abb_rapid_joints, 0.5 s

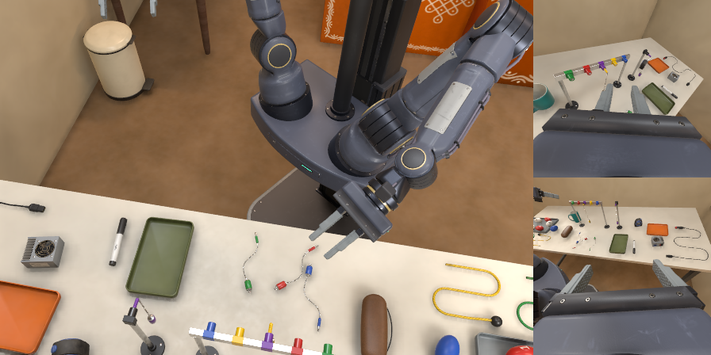R joints 24 -2 -29 84 45 97 76, 357 -412 402, 55 67 -50, 77 -64 -1, 110. L joints -6 -16 -26 123 48 18 107, 449 326 324, 88 -18 -44, -10 -98 19, 33. Torso joints 493. Camera 783 520 1090, -39 -41 -83, -72 69 0
T_ROB_R: MoveAbsJ [24.0,-2.1,-29.3,84.4,44.9,97.1,75.9], vmax, fine, tool0;
T_ROB_R: g_MoveTo 110.0;
T_ROB_L: MoveAbsJ [-6.5,-15.9,-25.9,123.3,48.3,18.3,107.1], vmax, fine, tool0;
T_ROB_L: g_MoveTo 32.7;
Set_torso [492.7];

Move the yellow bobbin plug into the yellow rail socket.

T_ROB_R: MoveAbsJ [24.0,-2.0,-29.3,84.4,44.9,97.2,75.9], vmax, fine, tool0;
T_ROB_L: MoveAbsJ [-8.3,2.3,-11.4,123.0,62.2,-18.2,115.7], vmax, fine, tool0;
T_ROB_L: g_MoveTo 23.7;
